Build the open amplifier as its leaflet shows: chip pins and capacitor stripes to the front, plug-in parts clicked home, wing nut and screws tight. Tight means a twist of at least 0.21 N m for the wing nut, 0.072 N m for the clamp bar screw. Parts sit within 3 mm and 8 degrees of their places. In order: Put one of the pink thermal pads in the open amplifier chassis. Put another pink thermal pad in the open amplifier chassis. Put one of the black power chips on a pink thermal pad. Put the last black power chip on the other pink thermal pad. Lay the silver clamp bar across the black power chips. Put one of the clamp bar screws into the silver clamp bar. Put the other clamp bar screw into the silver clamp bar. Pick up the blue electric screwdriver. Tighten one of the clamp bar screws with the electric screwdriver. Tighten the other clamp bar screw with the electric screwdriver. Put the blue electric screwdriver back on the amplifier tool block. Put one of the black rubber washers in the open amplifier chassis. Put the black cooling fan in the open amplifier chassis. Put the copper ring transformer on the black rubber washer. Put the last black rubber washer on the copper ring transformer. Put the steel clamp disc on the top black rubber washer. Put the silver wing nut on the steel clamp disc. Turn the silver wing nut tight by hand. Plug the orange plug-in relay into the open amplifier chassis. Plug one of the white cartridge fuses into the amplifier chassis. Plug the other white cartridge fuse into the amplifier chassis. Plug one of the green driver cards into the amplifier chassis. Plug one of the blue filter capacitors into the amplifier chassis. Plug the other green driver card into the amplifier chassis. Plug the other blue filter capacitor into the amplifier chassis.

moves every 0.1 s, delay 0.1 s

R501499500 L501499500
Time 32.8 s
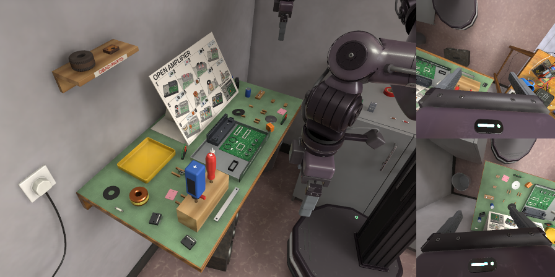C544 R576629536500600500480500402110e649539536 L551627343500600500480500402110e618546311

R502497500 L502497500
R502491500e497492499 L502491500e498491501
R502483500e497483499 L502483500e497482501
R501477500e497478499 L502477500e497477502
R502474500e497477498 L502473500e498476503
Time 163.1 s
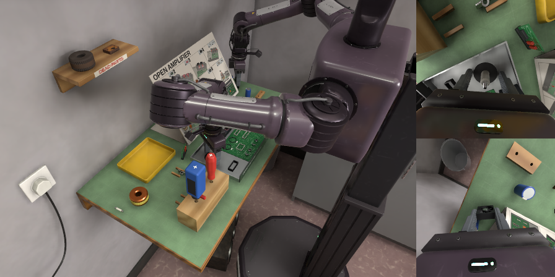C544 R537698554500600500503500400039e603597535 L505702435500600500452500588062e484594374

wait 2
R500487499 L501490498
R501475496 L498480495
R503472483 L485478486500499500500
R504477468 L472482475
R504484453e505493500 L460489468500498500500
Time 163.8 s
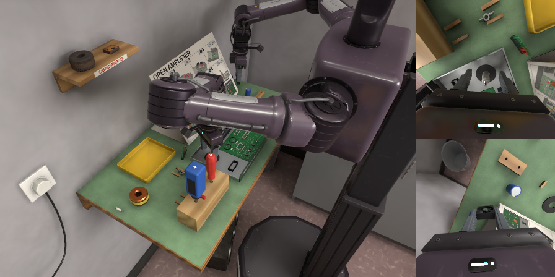C544 R538689549499600500503500400039e606594535 L500694431500600500451500587062e484591369

R506491442500499499500e503495500 L454496463500498500514e504493464
R507496438499494500500e500499500 L452499461500498500500
R508499438499486500500e494499499 L452500462500498500500
R508500439499474500500e488498498 L452500462500498500500
R507500441500463500500e481497496 L453500462500498500500e505510476
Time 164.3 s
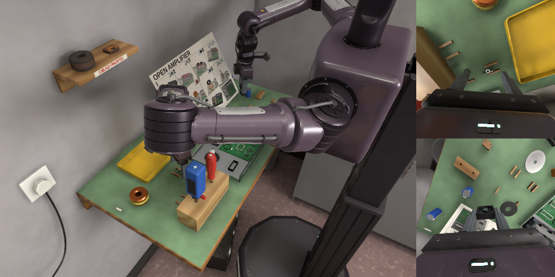C544 R540686517500600500519500402039e608592535 L474693412500600500448500585076e486588349

R504499445500458500500e476496495 L455500464500498500500e504512481
R502500449500458499500e472495493 L458501466500498501500e502507490
R500500454499458499500e470495491 L465500472e501502496
R499499456499458500500e469495489 L472499478
R498499457499458501500e466496485 L480499483
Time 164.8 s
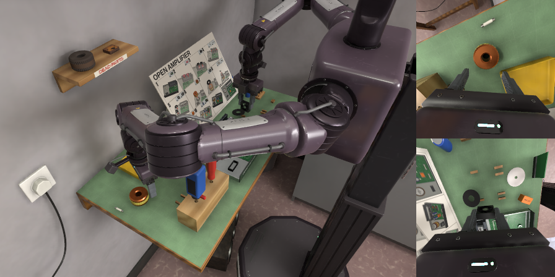C544 R540686489500600500583500445039e595590532 L450693394500600500446500584076e488591339

R497499457500458500500e464495483 L487499488
R495499457500458500500e462494478 L493499493
R492499457500458500500 L497499497
R490499457499458500500
R490500455499458500500
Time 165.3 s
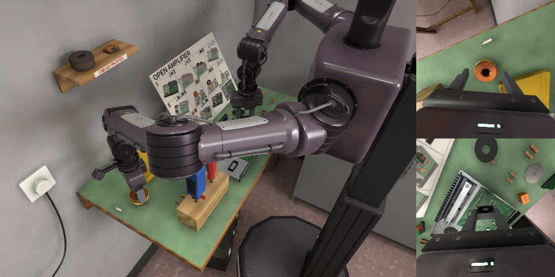C544 R536685465500600500597499523039e575586522 L444693390500600500446500584076e489591339

R488500452500458501500
R487499448500460501500e464494457
R486500446499467500500e467496453 Le498504503
R486501447499475500500
R489504453500487501500
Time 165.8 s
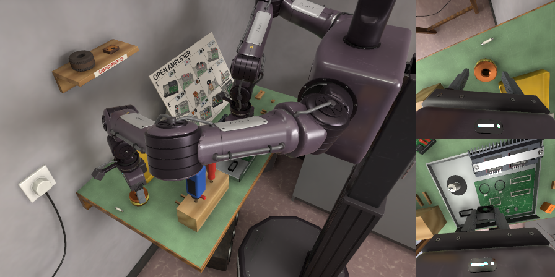C544 R527686437501600500558500581039e555584501 L444693390500600500446500584076e489592338

R492506462500496501500 L501498501
R495511477
R498515490
R500510498
hold
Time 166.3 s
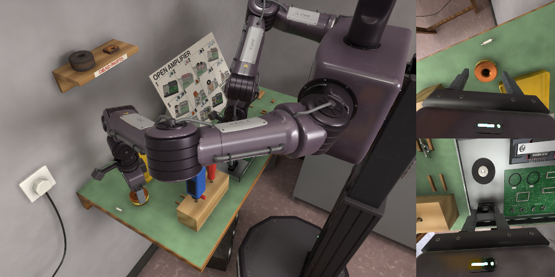C544 R523692422500600500552500586039e546589485 L444693390500600500446500584076e489592338

hold
R502499500
hold
hold
R502500502 L502499501
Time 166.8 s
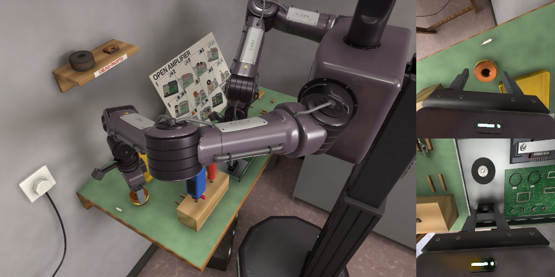C544 R523692422500600500552500586039e546590485 L444693390500600500446500584076e489592338

L502498502
R502500502 L502498502
hold
hold
L502499500
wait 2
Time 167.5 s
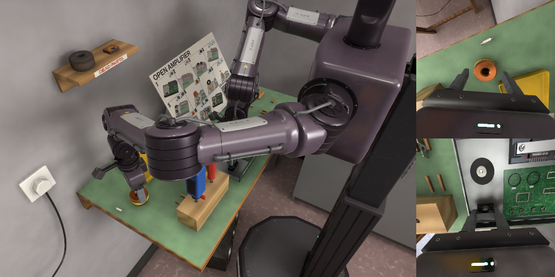C544 R523692423500600500552500586039e546590485 L445693390500600500446500584076e488592339

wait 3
R502501500
R503503499
R502504499
R502504500
R502505501
R501506501
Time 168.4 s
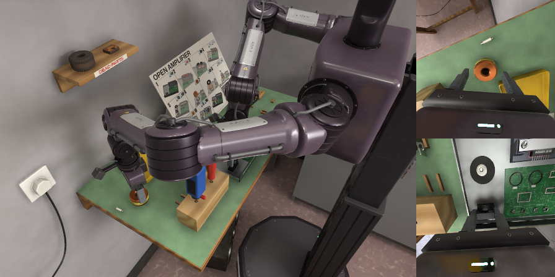C544 R524694423500600500552500586039e545591485 L445693390500600500446500584076e489592338

R501505500
R501504500
R502503500
hold
R502499500
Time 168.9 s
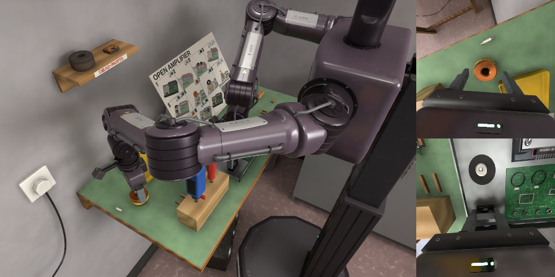C544 R524696423500600500552500585039e545592485 L445693390500600500446500584076e488592338

hold
hold
hold
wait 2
R501500500500500500514 L503508501
R501500500500500500508 L504517501
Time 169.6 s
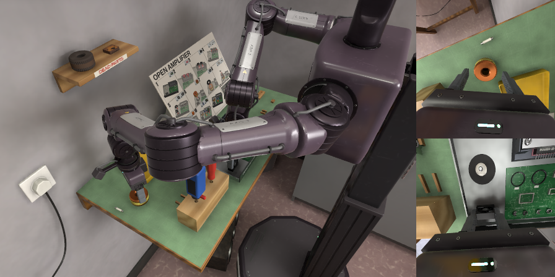C544 R524696423500600500552500586039e545592484 L445693390500600500446500584076e489592338

L503519500
L501515500
L501508500
R502499501
hold
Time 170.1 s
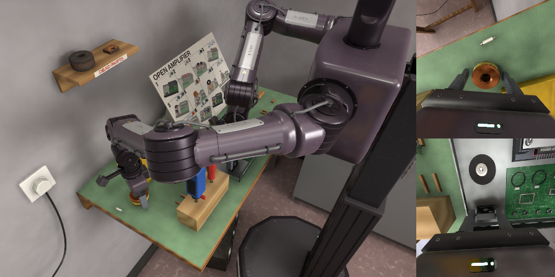C544 R524697423500600500552500585047e545593484 L445701390500600500446500584076e488595340

L502498500500500500474
hold
hold
hold
hold
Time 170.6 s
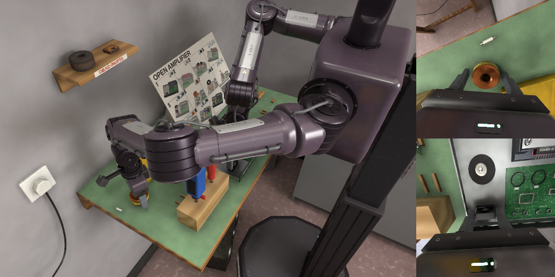C544 R524696423500600500552500586047e545592484 L445701390500600500446500584068e488595340

L502499501
hold
hold
R501488500500502500500 L502488500
R502477502500505500500 L502475500500500500490
R506474514500509500500 L503461503
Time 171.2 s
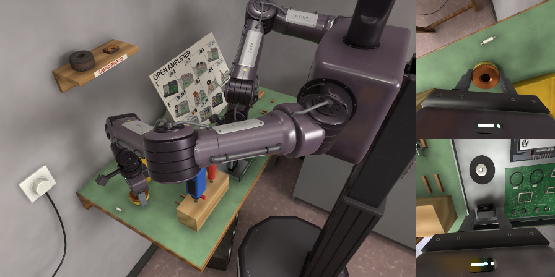C544 R523693423500600500554500584047e545592485 L445698390500600500446500584058e488595340

R511477528500513500500 L508455506500501501500
R515485544500519500500 L521465516e502487500
R518494554500523500500 L534481526499501500500e499491506
R519498557500525500500 L543493533499502499500e496496511
R519497556500525500500 L547498537500502500500e495497513
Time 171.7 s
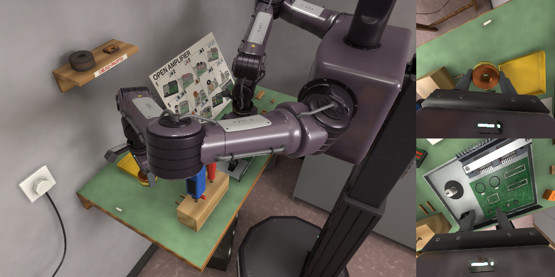C544 R531685443500600500578500562047e555587503 L456683398500600500447500585058e490588337

R517496552500522500500 L550499537500502500500
R516497547500518500500 L550498537500502500500
R515497540501511500500 L550498537501502500500
R512497533501505500500e528496518 L550498537501502499500e493498534
R508498524500502500500e521496511 L547498536500502499500
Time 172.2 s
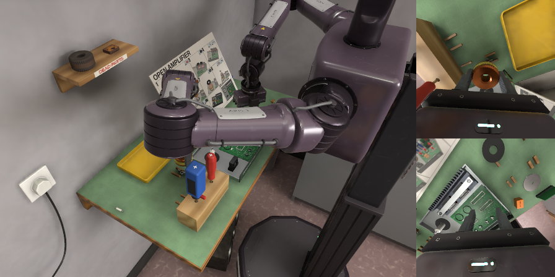C544 R540683469500600500594500533047e577587524 L483683418500600500450500587058e486588348

R506499517 L545497535500502500500
L539501529
R501499502 L531506523
R500499499 L519512513
L508515504
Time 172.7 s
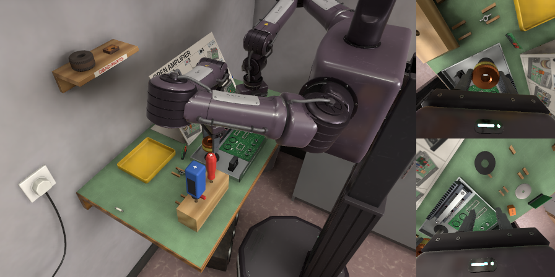C544 R542683476500600499595501532047e585586528 L504685434500600500452500588058e485588368

L502510499
hold
hold
hold
hold
hold
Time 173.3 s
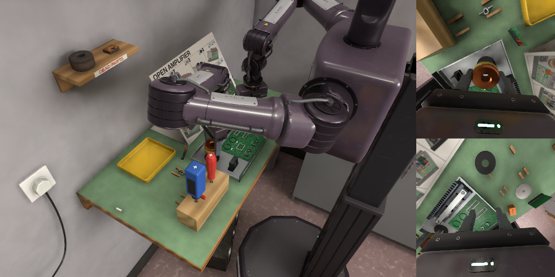C544 R541683475500600500595501532047e585586528 L505689434500600500452500588058e484591370

L500498499
R500499498
L500498499
hold
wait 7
L501500499
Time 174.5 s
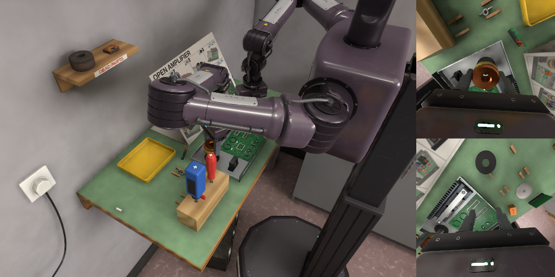C544 R541683475500600500595500532047e585586528 L505689434500600500452500588058e484591370

L501502499
L501503499
L501503500
L501504500
L501504499
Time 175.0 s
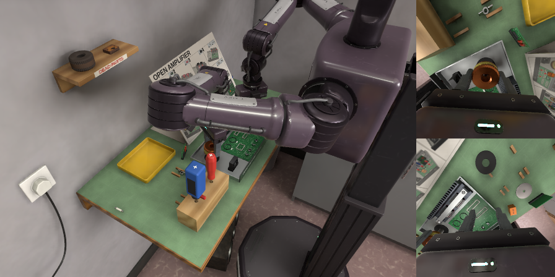C544 R541683475500600500595500532047e585586528 L505692434500600500452500588058e484592370

L500503499
L500503499
L501504499
L501504499
L501503500
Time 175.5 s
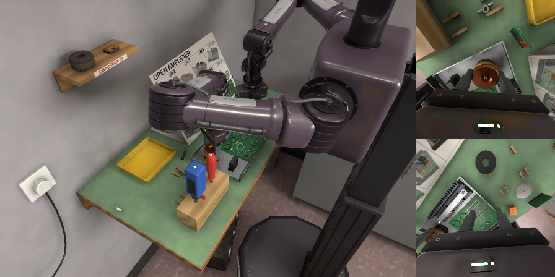C544 R541683475500600500595501532047e585586528 L505695434500600500452500588058e484594371

L501503500
L501503499
L501503499e501500505
L501504499
L501504499
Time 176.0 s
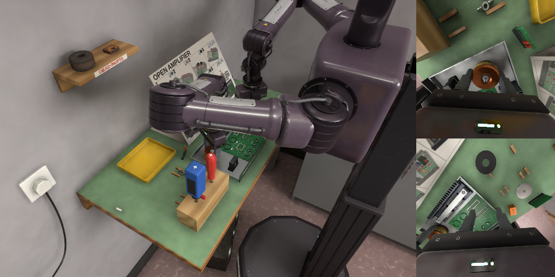C544 R541683475500600500595500532047e585586528 L505698434500600500452500588058e484595372

L501502500
L501500500
R501500500
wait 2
L501498500
hold
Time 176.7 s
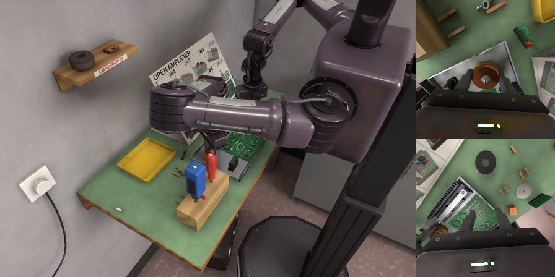C544 R541683475500600500595500532047e585586528 L505699434500600500452500588058e484596372

hold
hold
R498503511499500499500 L501500499500500500514
R494508524497500498525 L501500499500500500508
R491514537493500497500
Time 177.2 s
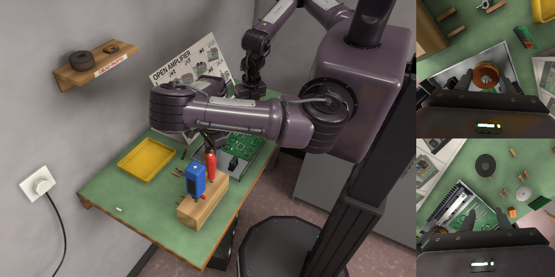C544 R540684479501600498595500532047e586586528 L505699434500600500452500588058e484596372

R489517546490500496500
R490519544490501497500
R492519535493501498500 L501498499
R495518521497500499500 L500489498500502500500
R498516509499500500500 L496479496500505500500
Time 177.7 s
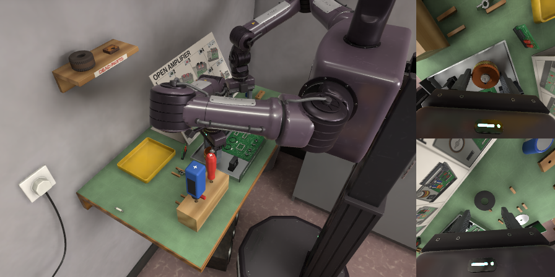C544 R535694500506598483595500532072e595593533 L505698434500600500453500588066e484596372

R499510502 L483477489500511500500
R500504499 L470479481500517500500
L458483474500523500500
L450488470500528500500e505485471
Re496498498 L447492469500530500500
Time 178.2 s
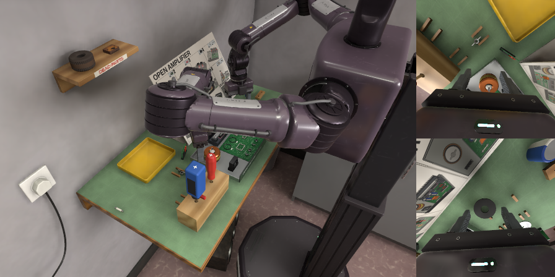C544 R535699502506598482595500532072e594595533 L489687426500600500482500598066e484588361

L448493470500530500500
L452493471500527500500
L455494473500522501500
L462495478500515501500
R501500500 L469495482500508500500e499505497
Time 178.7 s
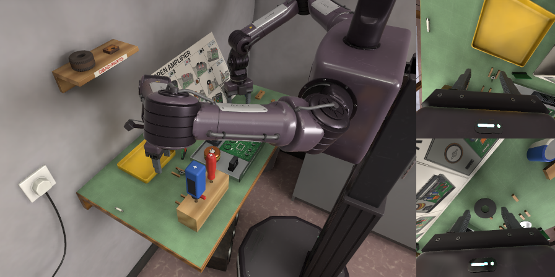C544 R535698501506598482595500532072e594594532 L462684411500600500530500595066e487584349

L478496487
L486498491
L493498495
hold
hold
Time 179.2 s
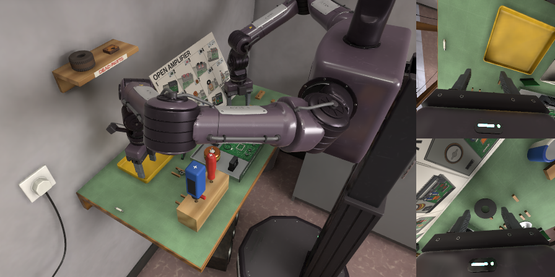C544 R535699501506598482595500532072e594594532 L452683406500600500534500594066e487585347

hold
hold
R501506499
R501512499500500500477
R501509500
hold
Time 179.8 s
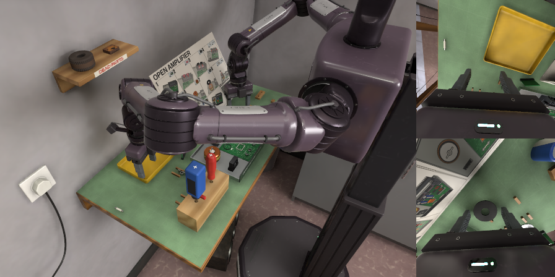C544 R535702501506598482595500532072e593596532 L452683406500600500534500594066e487585347

R501500499
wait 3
R501499499500500500493
hold
hold
R501500500500500500504
R501498500
R502488501
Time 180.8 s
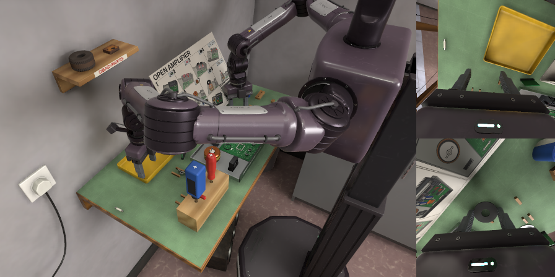C544 R535702501506598482595500532054e592596532 L452683406500600500534500594066e487585347

R501476500501500501500
R499466495502500501500
R496462488502501500500
R491467476502502500500
R486476464503501501500e475488488
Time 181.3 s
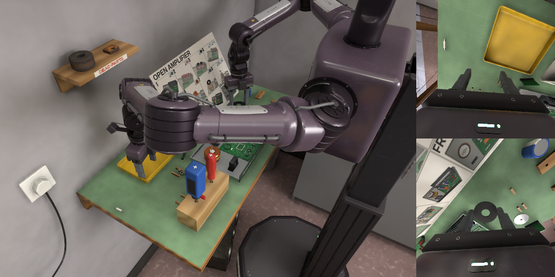C544 R534689499505599485595500531054e595590532 L452683406500600500534500594066e487585347

R481486453504501501500e462492482
R478493445504502501500e454497476
R477498442504502502500e451498469
R477500443505502502500
R478499443504502502500 L502499500
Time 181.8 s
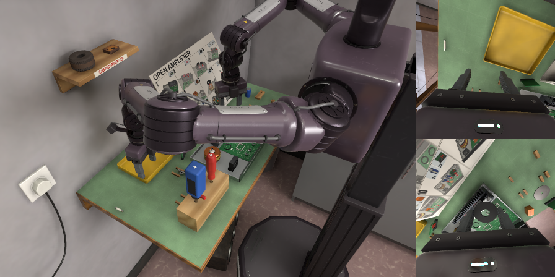C544 R522682474503600492596500528054e575586522 L452683406500600500534500594066e487585347

R478499444504502502500e458497454
R479501446504502502500e462492448
R480504448e468498448
R484510457501501501500
R488516468
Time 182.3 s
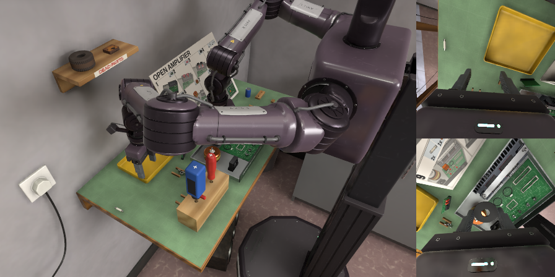C544 R509683443501600499597499524054e552585497 L452683406500600500534500594066e487585347

R494519483500500501500
R499519496
R502512501
hold
hold
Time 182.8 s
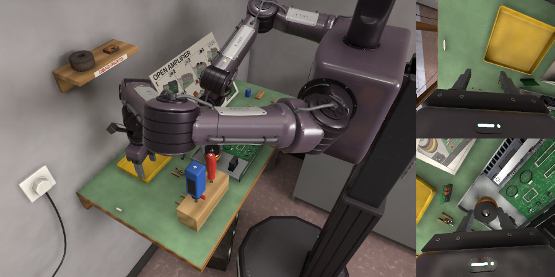C544 R505692434500600500597500524054e546591487 L452683406500600500534500594066e487585347

hold
hold
hold
hold
R502499501
R502499501
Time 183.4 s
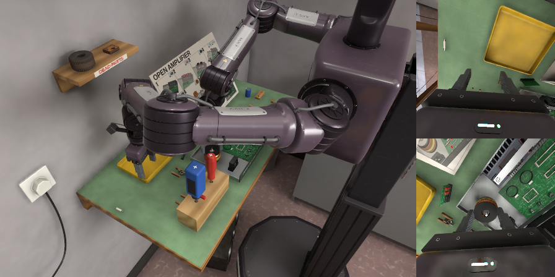C544 R505692434500600500597500524054e546591488 L452683406500600500534500594066e487585347

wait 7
R502500500
R502502499
R503503499
R502503500
R502503501
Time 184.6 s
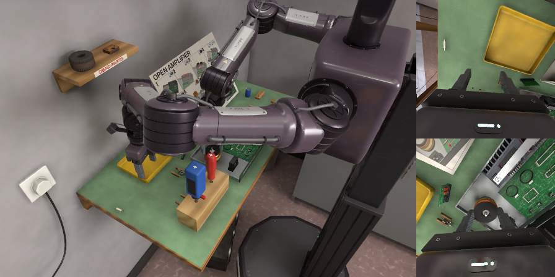C544 R505693434500600500597500524054e546592487 L452683406500600500534500594066e487585347

hold
R501499501
hold
hold
hold
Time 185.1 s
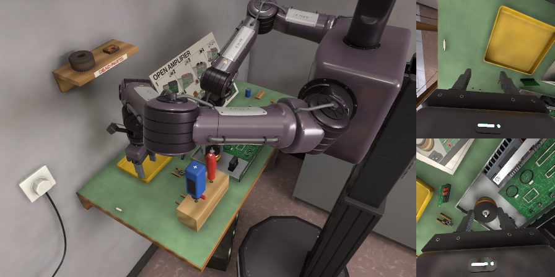C544 R505693434500600500597500524054e546592488 L452683406500600500534500594066e487585347

hold
hold
R502500500500500500514
R502500500500500500509
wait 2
R501498500
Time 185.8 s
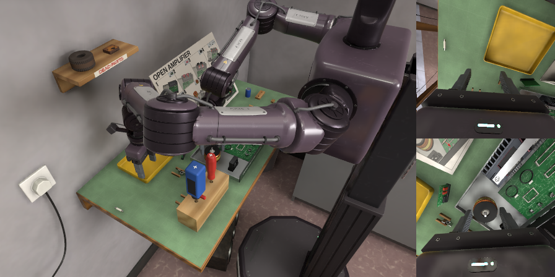C544 R505693434500600500597500524068e546592487 L452683406500600500534500594066e487585347

R502488501500499500500
R505477504500498500500
R518476516500495500500
R533481529500492500500
R543490540500490500500
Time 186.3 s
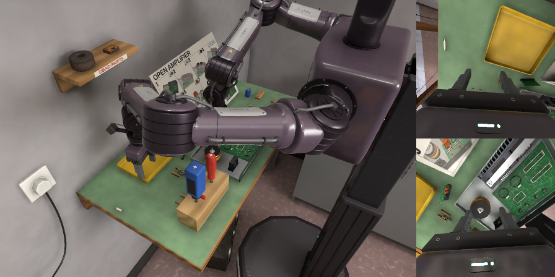C544 R510685439500600500596500530063e549587492 L452683406500600500534500594066e487585347

R548496545500487500500e532489545
R550499546500485499500e537489543
R550499544500485499503e542492541
R550499545500485500500e548496539
R549499545500485500500e554496537
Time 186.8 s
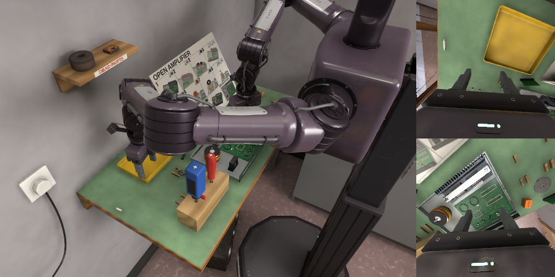C544 R537683462500600500585500553063e569581516 L452683406500600500534500594066e487585347

R549501545500485499500e560500534
R549502545500486499500e567504529
R544507540500489500500e565515522
R538514534501492500500e560526517
R528524525501495499500e540529510
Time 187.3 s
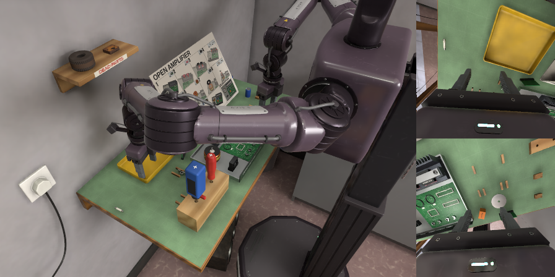C544 R563685485499600499569501572066e605583533 L452683406500600500534500594066e487585347

R517530514e520529505
R507527506e506523503
R502521501e498518501
R500512499e496512501
R501505499e499506500
